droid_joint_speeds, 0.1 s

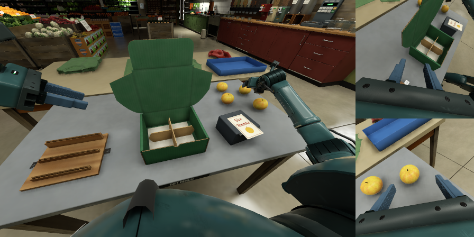R joints 36 52 -13 81 -154 64 33, 609 -572 86, 70 -41 -58, -51 -86 0, 96. L joints 98 73 -76 119 -63 61 -17, 426 179 234, 32 -67 -67, -90 -43 0, 44. Torso joints 282. Base. Head -13 43. Camera 110 -18 415, 71 -16 -69, -22 -98 0

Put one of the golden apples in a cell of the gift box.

[0.14, -0.12, -0.09, -0.22, -0.08, -0.10, -0.05, 0.13, 0.00, 0.00, 0.00, 0.00, 0.00, 0.00, 0.00, 0.60, 0.000, 0.000, 0.000, 0.00, 0.00, 0.00]
